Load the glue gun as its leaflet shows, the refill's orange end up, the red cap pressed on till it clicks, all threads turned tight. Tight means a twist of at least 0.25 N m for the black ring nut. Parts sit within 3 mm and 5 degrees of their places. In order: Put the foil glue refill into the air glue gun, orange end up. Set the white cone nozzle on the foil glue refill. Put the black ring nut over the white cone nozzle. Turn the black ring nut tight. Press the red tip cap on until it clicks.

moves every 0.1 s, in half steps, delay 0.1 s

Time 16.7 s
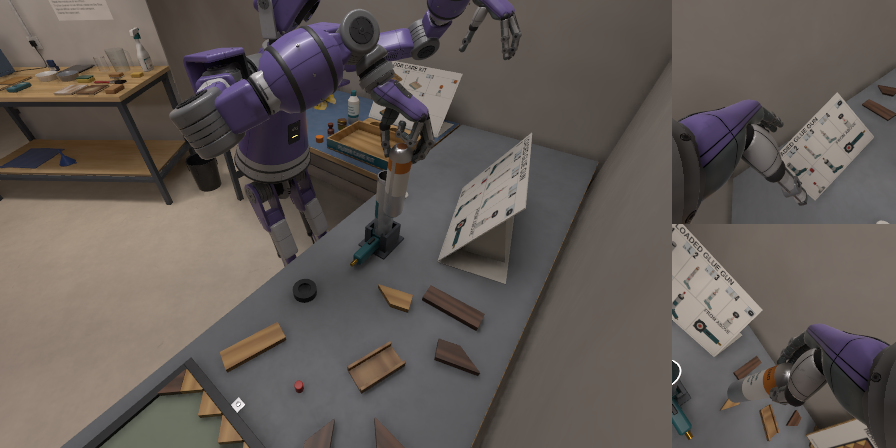C542 R532577392495599484596500471036t516520624i524569625m506573625r490544556e446554377 L595552474500600500426500567096t515512623i521394624m504394625r487393622e570559540

R501452604495470501500
R502454602495472501500
R502458602495472501500
R501468588496476500500t500523495m500487496
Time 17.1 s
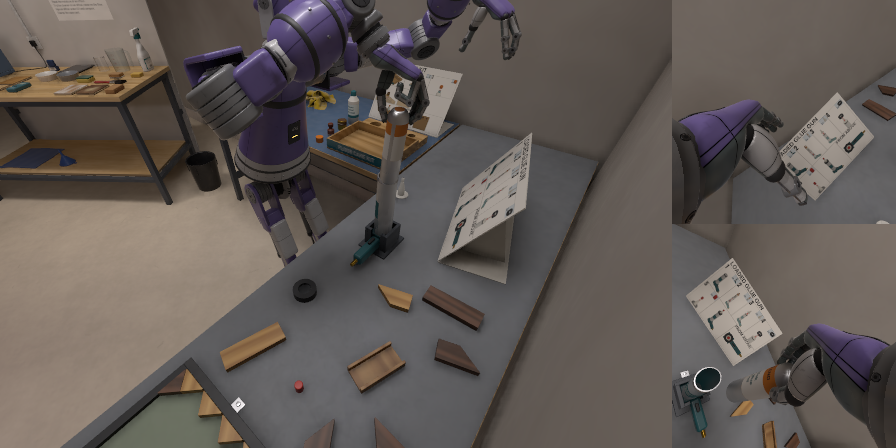C542 R532567414498598479600500491036t516520624i524569625m506573625r490544556e455546381 L595552474500600500426500567096t515512623i521394624m504394625r487393622e570559540

R499482562497484501500
R499490534498492499500
R499496513500496500500
hold
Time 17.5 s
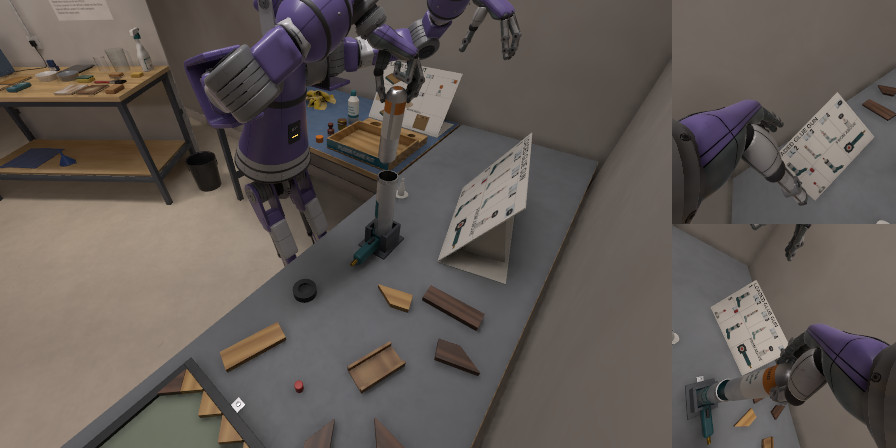C542 R533563428501597476600500504036t516520624i524569625m507573626r490544556e461542385 L595552474500600500426500567096t515512623i521394624m504394625r487393622e570559541

hold
hold
R500508504498500496500
R500520509494500494500
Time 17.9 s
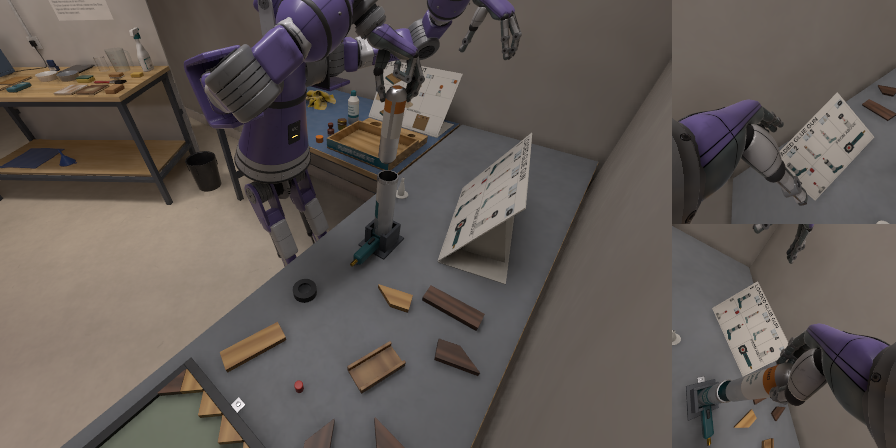C542 R533563428501597476600500505036t516520624i524569625m507573626r490544556e461542385 L595552474500600500426500568096t515512623i521394624m504394625r487393622e570559540

R500530509492500493500
R500534509494500494500
R501536507495500497500
R500536504497500498500
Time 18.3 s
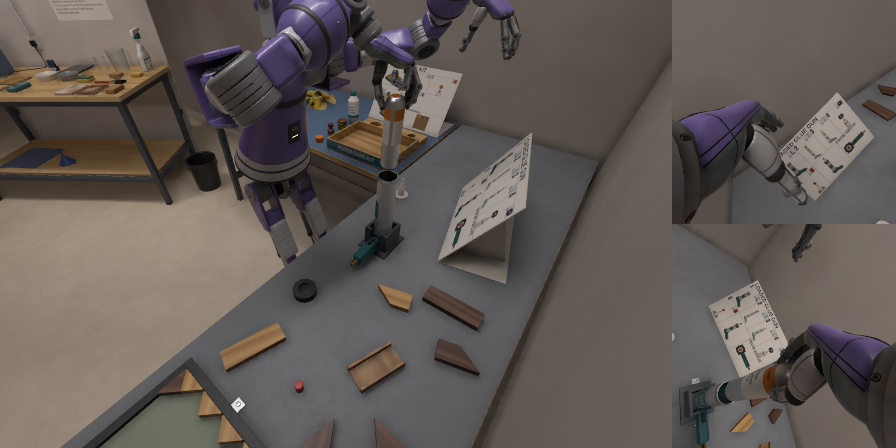C542 R533569429505596472600496505036t516520624i524569625m507573626r490544556e461544384 L595552474500600500426500567096t515512623i521394624m504394625r487393622e570559541

R501538503e499514495
R500538500e497514494
R500546500
R499558502
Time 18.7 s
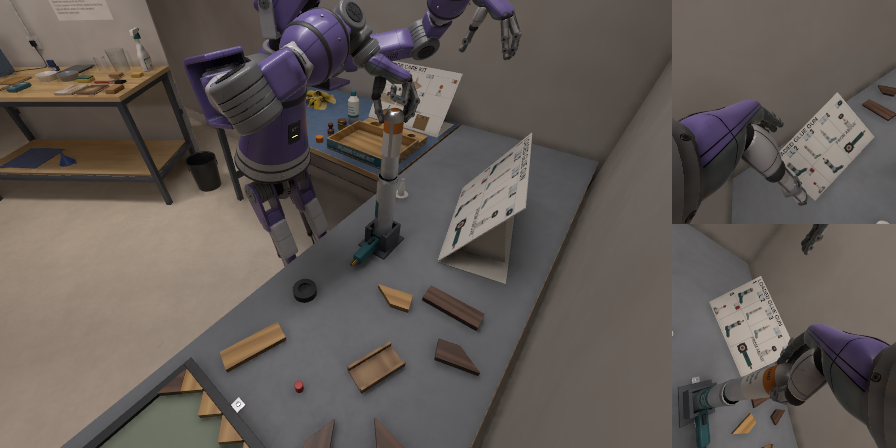C542 R533577430506595470600495505036t516520624i524569625m507573626r490544556e461548383 L595552474500600500426500567096t515512623i521394624m504394625r487393622e570559540

R499570502
R500580500
R500584500
R500582500
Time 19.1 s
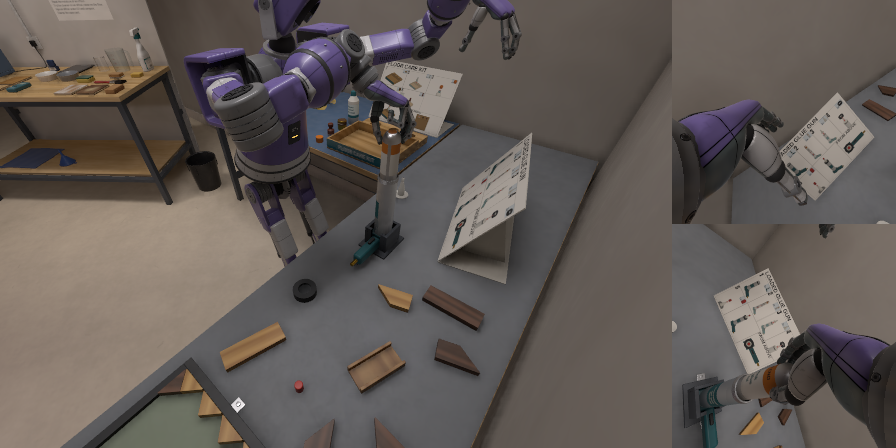C542 R533592430506595470600495505036t516520624i524569625m507573626r490544556e462556382 L595552474500600500426500567096t515512623i521394624m504394625r487393622e570559540

R499574502
R499558502
R499542502
R500526500
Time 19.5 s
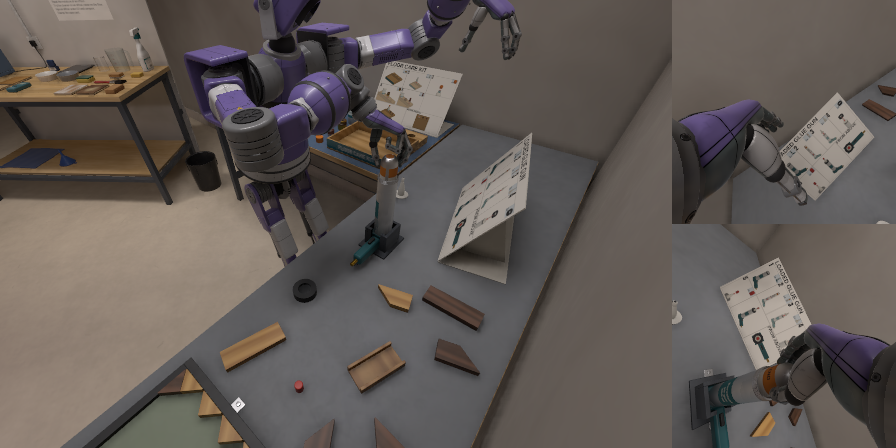C542 R533608430506595470600495505036t516520624i524569625m507573626r490544556e462565381 L595552474500600500426500567096t515512623i521394624m504394625r487393622e570559540

hold
R500502500t500523494i498493499m499486495
hold
hold
